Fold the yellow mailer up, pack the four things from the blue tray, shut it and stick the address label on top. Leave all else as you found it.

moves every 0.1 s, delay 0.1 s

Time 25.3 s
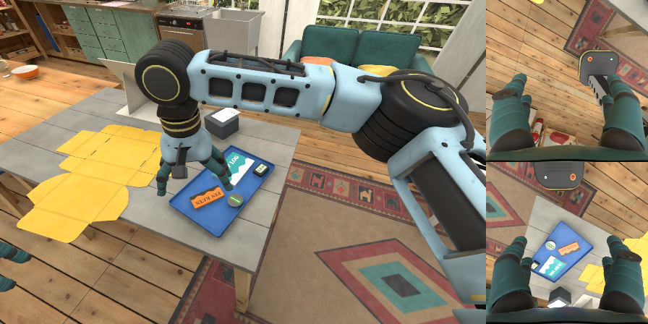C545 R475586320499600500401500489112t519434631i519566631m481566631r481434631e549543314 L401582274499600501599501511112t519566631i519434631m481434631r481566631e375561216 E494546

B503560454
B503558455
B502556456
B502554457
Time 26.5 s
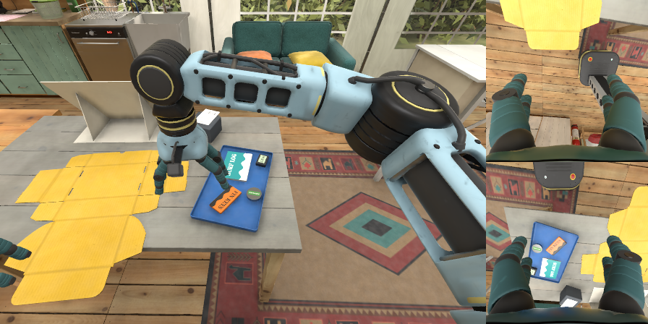C545 R474586320500600500401500489112t519434631i519566631m481566631r481434631e549543313 L400583275500600500599500511112t519566631i519434631m481434631r481566631e376561215 E494546

B501532475
B501528477
B501525480
B500523482
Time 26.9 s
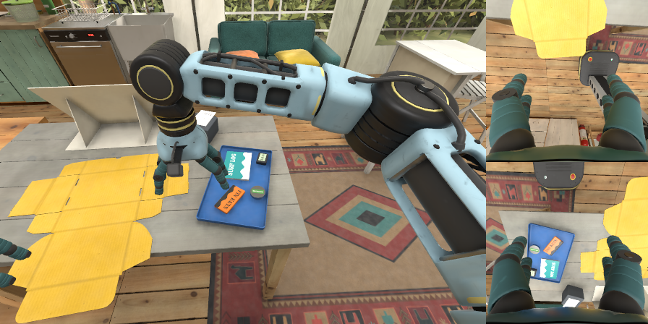C545 R474586320500600500401500489112t519434631i519566631m481566631r481434631e549543312 L400583275500600500599500511112t519566631i519434631m481434631r481566631e376561215 E494546

B500520485
B500516487
B500513490
B500510492
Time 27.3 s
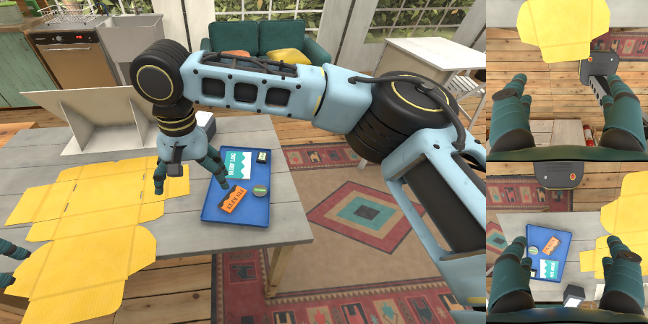C545 R474586320500600500401500489112t519434631i519566631m481566631r481434631e549543312 L400583275500600500599500511112t519566631i519434631m481434631r481566631e376561215 E494546

B500507495
hold
hold
hold
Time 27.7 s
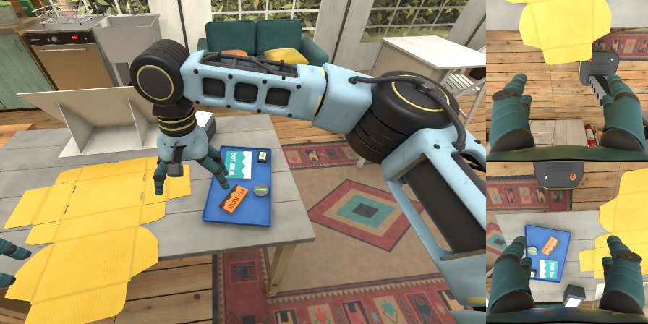C545 R474586320500600500401500489112t519434631i519566631m481566631r481434631e549543312 L400583274500600500599500511112t519566631i519434631m481434631r481566631e376561215 E494546

hold
hold
hold
R500502502 L501502502
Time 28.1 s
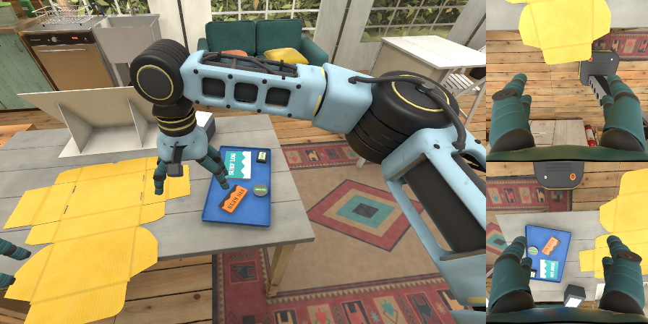C545 R474586320500600500401500489112t519434631i519566631m481566631r481434631e549543312 L400583274500600500599500511112t519566631i519434631m481434631r481566631e376561215 E494546

L501502503
R501501502 L502502507502502500500
L503503513504506500500
L504505522507510500500
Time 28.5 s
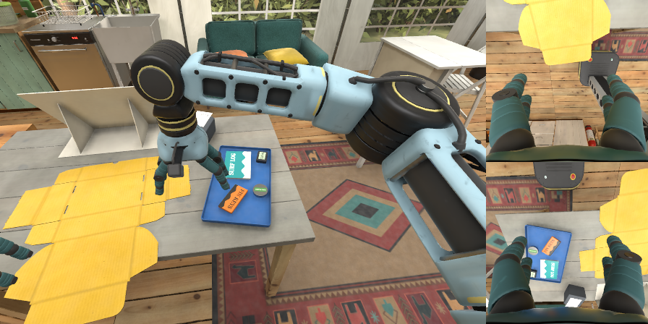C545 R474586320500600500401500489112t519434631i519566631m481566631r481434631e549543312 L401584276500600502600500509112t519566631i519434631m481434631r481566631e376561215 E494546

L506506530510515500500e502510495
L508507539514519500500e502511498
L510507547518524501500e502513500
L512506555522529503500e502512502
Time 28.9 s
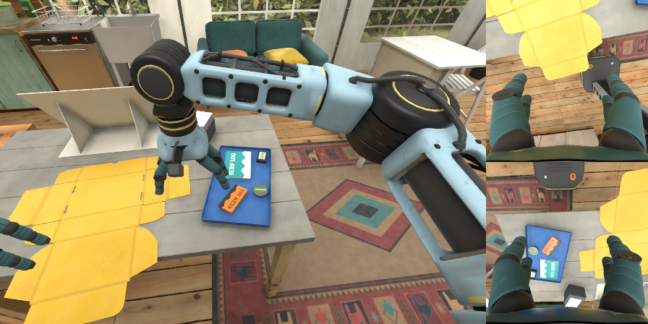C545 R474586320500600500401500489112t519434631i519566631m481566631r481434631e549543312 L403586287501599515599500489112t519566631i519434631m481434631r481566631e375561219 E494546

L514504562525534507500e500512502
L517501567528538511500e500509504
L519498571531542516500e500509505
L523493574534546521500e500507507
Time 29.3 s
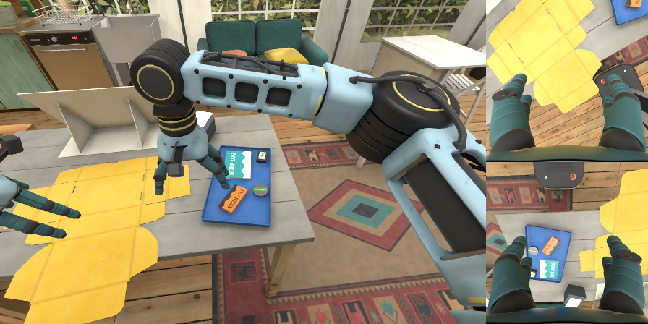C545 R474586320500600500401500489112t519434631i519566631m481566631r481434631e549543312 L407587308503591541586519452112t519566631i519434631m481434631r481566631e374560225 E494546

L527488574537550527500e500506506
L531483571539553534500e500503506
Re502496500 L535479566541555541500e500501506
L539477559543557548500
